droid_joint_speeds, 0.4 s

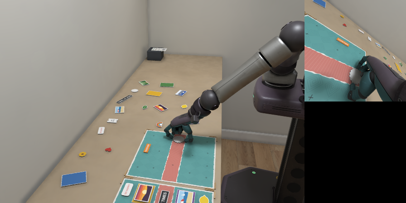R joints -90 60 -46 102 16 14 55, 424 368 780, 1 0 -100, 100 -5 1, 32, tips 16 15 109, 15 79 110, 6 45 64, -10 43 57, -22 42 52. Torso joints 636. Base. Camera 169 1287 1439, 33 -83 -45, -93 -37 -2

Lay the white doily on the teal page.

[0.00, -0.02, -0.01, 0.01, -0.01, 0.01, -0.01, 0.65, 0.000, 0.000, 0.000, 0.000, 0.000, 0.000, 0.000, 0.000, 0.000, 0.000, 0.000, 0.000, 0.000, 0.000, 0.000, 0.000, 0.000, 0.000, 0.000]
